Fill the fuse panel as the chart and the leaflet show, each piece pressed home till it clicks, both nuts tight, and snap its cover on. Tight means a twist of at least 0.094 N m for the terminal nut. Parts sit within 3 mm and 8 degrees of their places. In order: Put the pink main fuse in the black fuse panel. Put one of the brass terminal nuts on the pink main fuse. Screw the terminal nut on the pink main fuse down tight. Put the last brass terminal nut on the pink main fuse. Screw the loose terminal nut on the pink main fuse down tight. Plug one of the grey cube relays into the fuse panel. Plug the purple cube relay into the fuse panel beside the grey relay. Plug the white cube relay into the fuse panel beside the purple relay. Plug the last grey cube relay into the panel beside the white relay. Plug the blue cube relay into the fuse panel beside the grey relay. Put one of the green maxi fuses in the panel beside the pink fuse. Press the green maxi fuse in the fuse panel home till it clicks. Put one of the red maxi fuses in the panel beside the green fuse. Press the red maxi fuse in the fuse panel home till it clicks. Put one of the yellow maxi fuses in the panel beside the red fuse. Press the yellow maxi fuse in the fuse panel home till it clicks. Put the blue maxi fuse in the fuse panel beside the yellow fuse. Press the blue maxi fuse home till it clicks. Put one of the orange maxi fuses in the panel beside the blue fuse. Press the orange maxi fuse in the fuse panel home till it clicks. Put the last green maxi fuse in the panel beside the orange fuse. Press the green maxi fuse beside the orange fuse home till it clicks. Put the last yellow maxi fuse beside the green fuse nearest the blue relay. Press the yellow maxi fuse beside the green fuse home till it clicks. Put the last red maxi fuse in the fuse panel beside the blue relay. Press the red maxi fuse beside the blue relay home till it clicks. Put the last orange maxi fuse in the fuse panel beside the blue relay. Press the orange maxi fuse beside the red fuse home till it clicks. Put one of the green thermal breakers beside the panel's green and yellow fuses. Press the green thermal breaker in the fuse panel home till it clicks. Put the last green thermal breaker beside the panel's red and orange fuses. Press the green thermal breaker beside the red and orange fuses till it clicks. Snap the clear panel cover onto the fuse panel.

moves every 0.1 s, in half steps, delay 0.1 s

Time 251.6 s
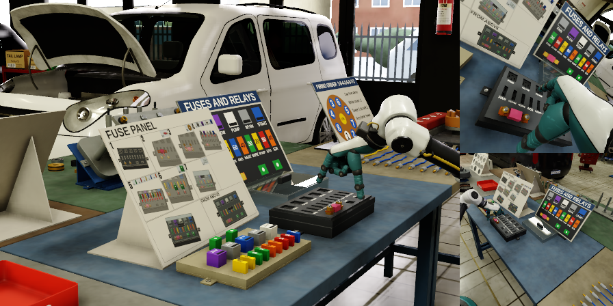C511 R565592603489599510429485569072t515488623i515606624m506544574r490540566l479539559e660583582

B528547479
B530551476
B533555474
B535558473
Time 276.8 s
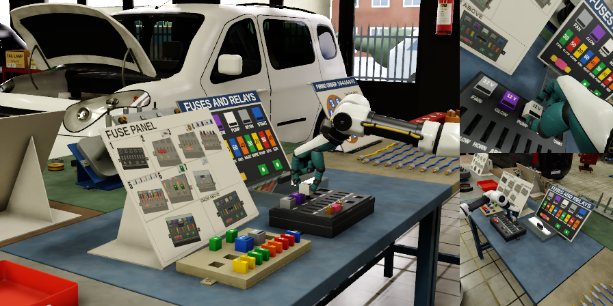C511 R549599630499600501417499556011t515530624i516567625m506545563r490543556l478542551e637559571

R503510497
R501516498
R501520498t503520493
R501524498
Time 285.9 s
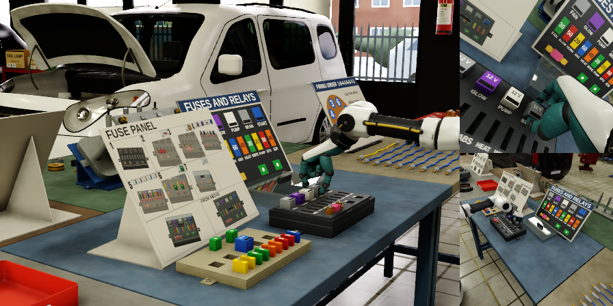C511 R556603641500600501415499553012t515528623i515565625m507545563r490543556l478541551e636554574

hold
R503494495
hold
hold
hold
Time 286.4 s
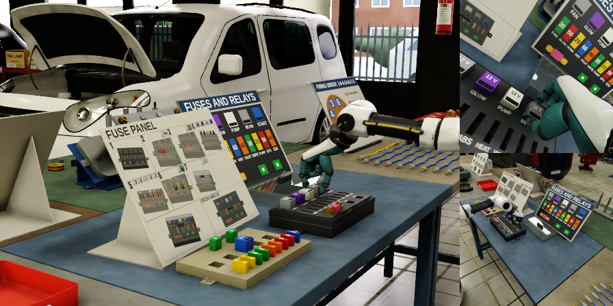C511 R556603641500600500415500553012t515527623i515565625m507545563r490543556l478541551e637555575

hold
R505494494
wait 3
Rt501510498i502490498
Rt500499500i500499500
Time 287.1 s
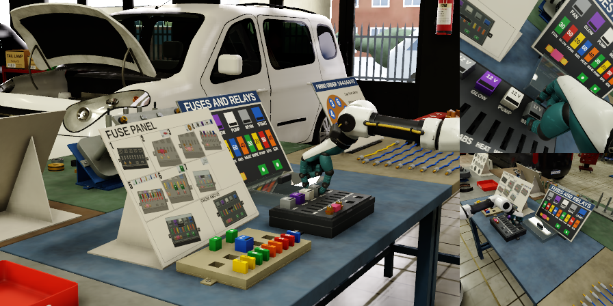C511 R556603641500600501415500553012t515528624i515566625m507545563r490543556l478541551e638555575

R503492497t500498500i500502500
R503488497t500496500i500503500
R502470493t500495500i500505500m500499503r500499502l500499502
R497452484t500495501i500505500m500500506r500497503l501497503
R481452458m500500506r500498506l500499505
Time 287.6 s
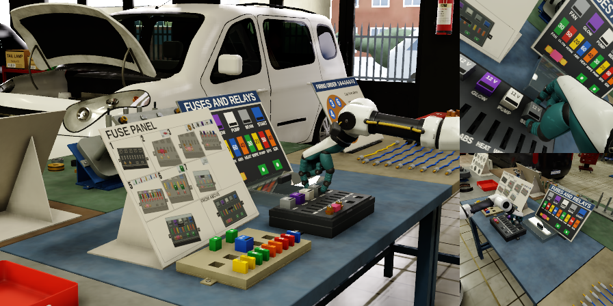C511 R556599640500600500415500553019t515523624i515571625m507544565r490542557l478540552e639554576

R466464427m500500506r500499504l500499503
R455480403m500499505r500500503l500500502
R451490396r500500502l501500502
R448496394m499500502r500500502
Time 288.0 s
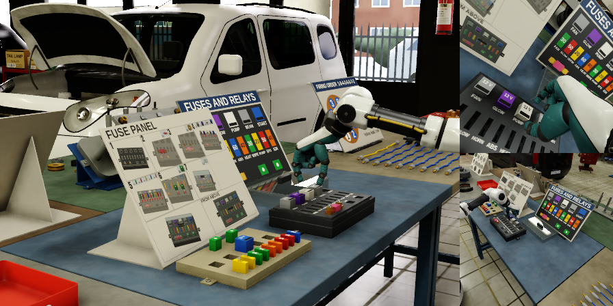C511 R548594625500600501416499554023t515520625i515573625m507543572r490540562l478539556e637560570

R448496394r500500502l500500502
R449496396m500500501r500500502l500500502
R448496394r500500502
R448496394
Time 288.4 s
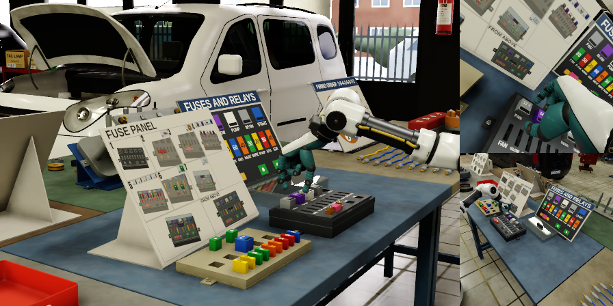C511 R539594607500600501416499554023t515520625i515573625m506543574r490540565l478539559e630565561

R450496394
R450496394
R450496394
R448496394
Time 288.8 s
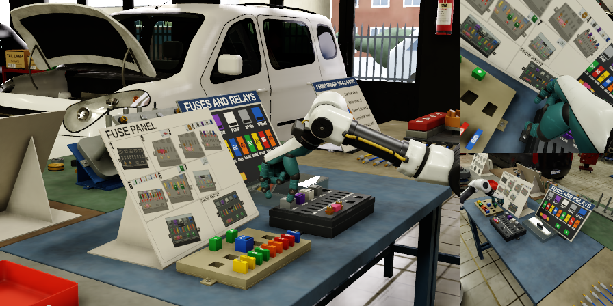C511 R527593583500600500416499554023t515520625i515574625m506543574r490540566l479539559e618569541

R448498394
R449500396
R452506399
R461526416
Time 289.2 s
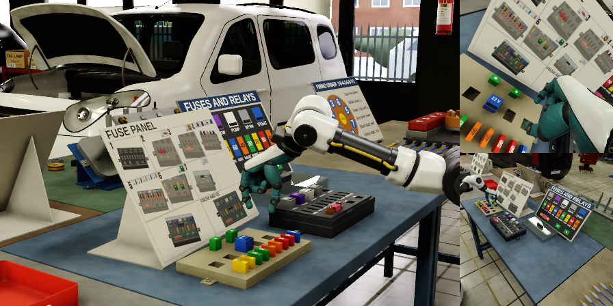C511 R517594564500600500416500554023t515520625i515574625m506543574r490540566l479539559e611568528

R471546436
R486554467
R497548488
R504528499
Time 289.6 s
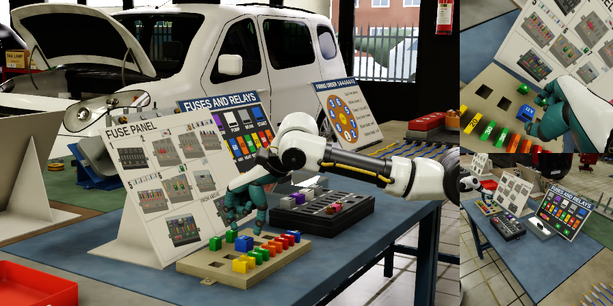C511 R510603551500600501416500554023t515520625i515574625m506543574r490540566l479539559e608566519

R504508499
hold
hold
hold
hold
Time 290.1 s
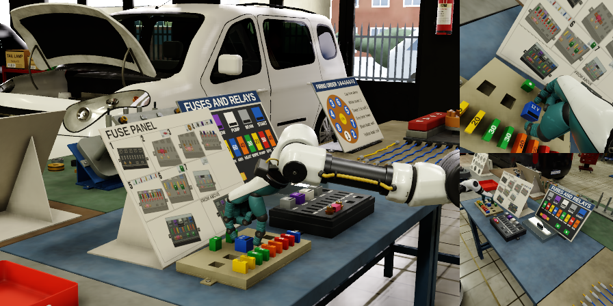C511 R511606551500600500415500553023t515520625i515574625m506543574r490540566l479539559e609567519

R500496500
hold
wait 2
R501504498t500506500i500495500
R501508498
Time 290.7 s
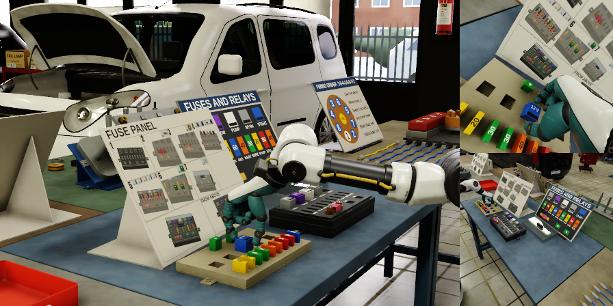C511 R510606551500600500415500553022t515521625i515573625m506543574r490540566l479539559e608567519

R503508497t500505500i500495500
Rt500505500i500495500
Rt500505500i500495500
Rt500501500i500499500
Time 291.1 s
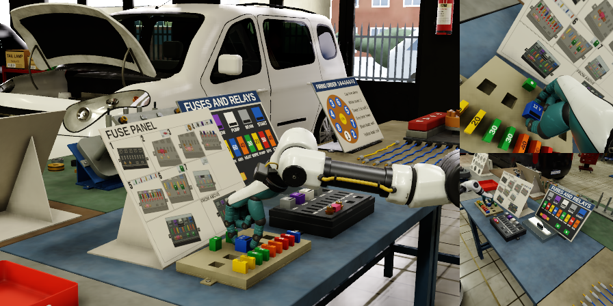C511 R510608551500600500415500553013t515527625i515568626m507543574r490540566l479539559e609567519

Rt501508498i501492498m500500499r500500499
R501492498t502516495i503484495m500500497r500500497l501500497
R501474498t502521493i503479493
R502450499m500500497r500500497
R506426505t502521493i503478493m500500497r500500497l501500498
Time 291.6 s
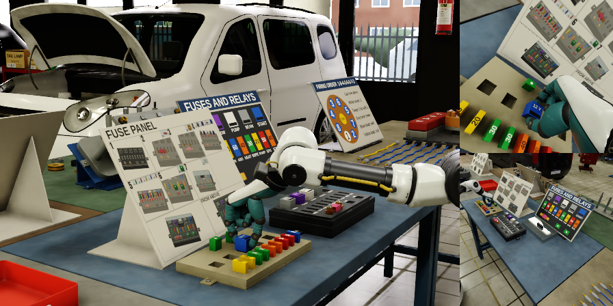C511 R510605551500600500415500553010t515529624i515566625m507543571r490540563l479539557e608566519

R511418516m500500497l500500498
R526434545m500500497r500500497l500500498
R543458575m500500497l500500498
R552480593m500500497r500501497l500501498
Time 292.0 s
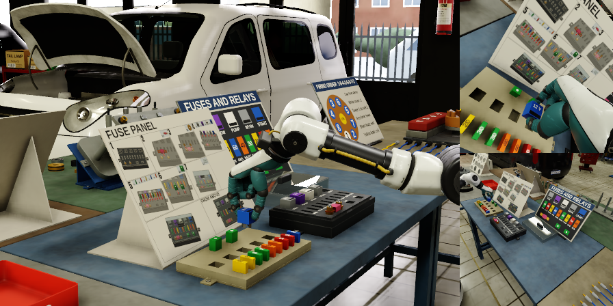C511 R513592558500600501416499554010t515529624i515566625m507543567r490540560l479539554e609566525

R553490597
R553494595i503479493m500501498l500501498
R552496593m500501498r499501499
R552496593
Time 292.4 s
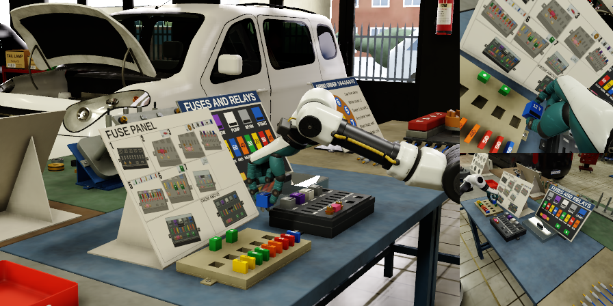C511 R524591578500600500415500553011t515529624i515566625m507544564r490541557l479540552e617568541

R552496593
R553496595m500501499r500501499l500501499
R555496594
R553494595
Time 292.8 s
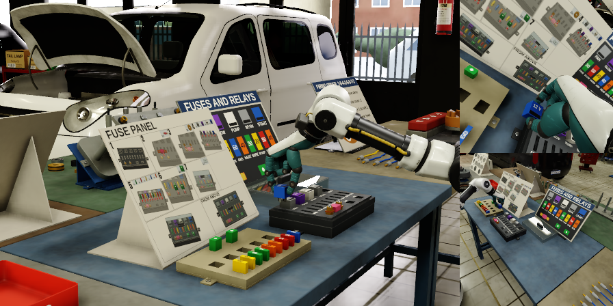C511 R534591597500600500415500553011t515529624i515566625m507545563r490542556l478541551e627566557

R553494595
R553496595
R553496595
R555496594
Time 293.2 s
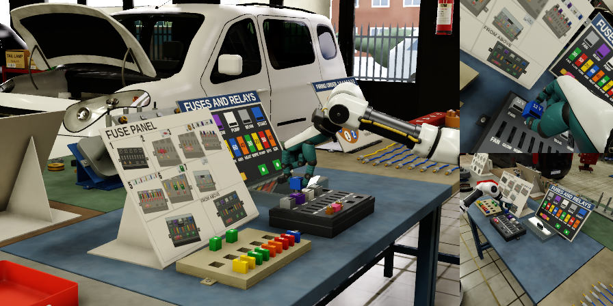C511 R545591617500600500415500553011t515529624i515566625m507545563r490542556l478542551e636560570

R553494595
R552494593
R552496591
R550504585
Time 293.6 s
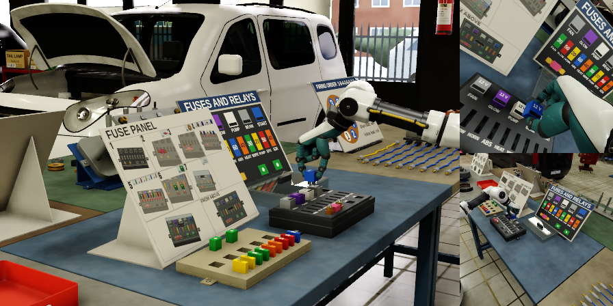C511 R555591637500600500415500553011t515529624i515566625m507545563r490542556l478542551e641552578

R543514577
R529530548
R514538521
R505528503
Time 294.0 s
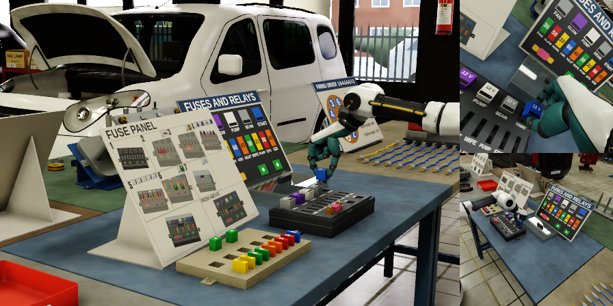C511 R562596651500600500415500553011t515529624i515566625m507545563r490542556l478542551e638548579

hold
R503496495
hold
hold
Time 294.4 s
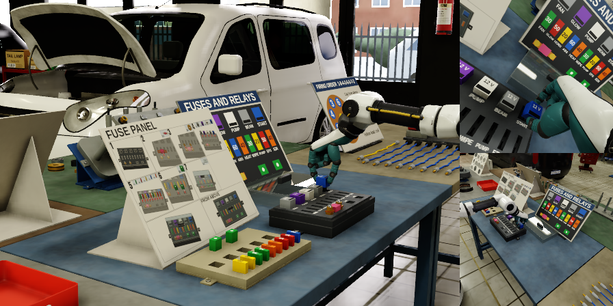C511 R562598651500600500415500553011t515529624i515566625m507545563r490542556l478542551e637548579

hold
hold
R505494494
hold
hold
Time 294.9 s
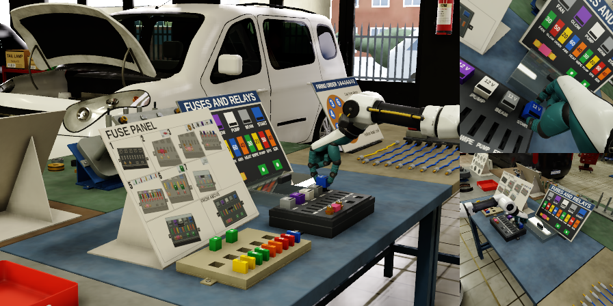C511 R563598651500600500415500553011t515529624i515566625m507545563r490542556l478542551e638549579

hold
R503494495501500502500
R503496495
R505500494501502502500
R503504495
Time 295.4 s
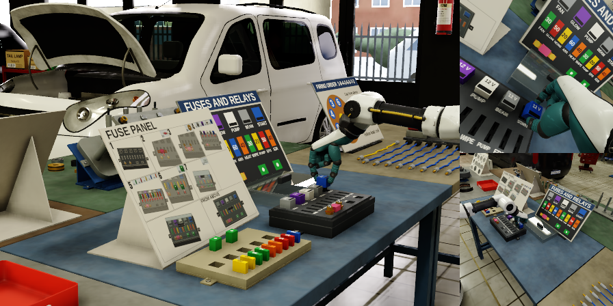C511 R562598651499600501415499553011t515529624i515566625m507545563r490542556l478542551e639549579

R503510497
R503514497
R503520495
R503524495
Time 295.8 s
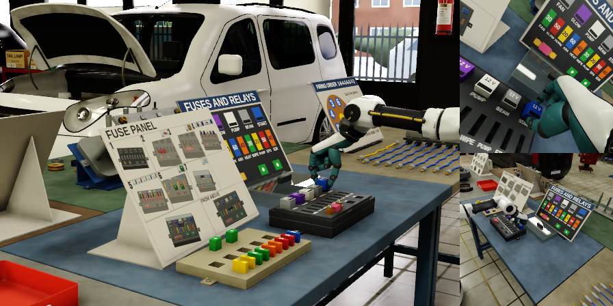C511 R563601651499600501416499554011t515529624i515566625m507545563r490542556l478542551e638549578

R502530493
R502534493
R503532495499500498500
hold
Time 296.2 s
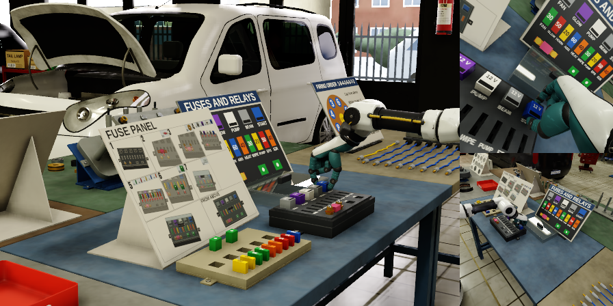C511 R562603651498600501416497554011t515529624i515566625m507545563r490542556l478542551e636549577

R503510495
R503494495
R503492495
hold
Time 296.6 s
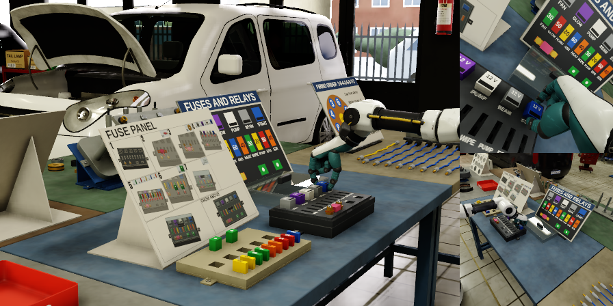C511 R562603651499600501416498554012t515529624i515566625m507545563r490542556l478542551e637550578

hold
Rt501517495i502485495r500501500
R503494497t501505499i501494499r500501500
Rt500499500i500501500r500499500
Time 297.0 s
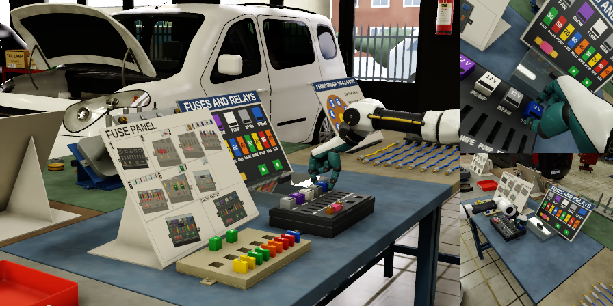C511 R562602651499600501416498554012t515528624i515566625m507545562r490543556l478542551e638550578

R503488497t500497500i500503500r500499500
R502472493t500495500i500505500
R497454484t500492500i500507500m500499505r500499504l501498502
R488454458t500494500i500504500m500498507l501498505
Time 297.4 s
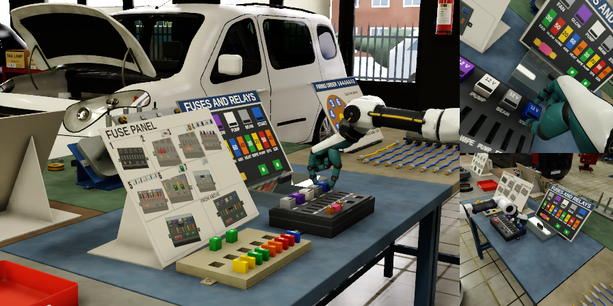C511 R562599651499600501416498554019t515524624i515570625m507545563r490542556l478541551e638550578

R477464430t500497500i500502500m500498507r500499507l500499504
R468480405m499500506l500499506
R461488397m499500505r500500504
R461494395r500500502
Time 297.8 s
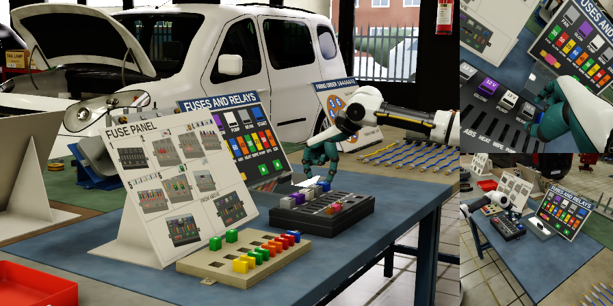C511 R556594634499600502416498554024t515519624i515574625m506543573r490540564l478539558e645556577

R461498395498500499500r500500502
R461498395l500500501
R459496395
R459496395500498500500
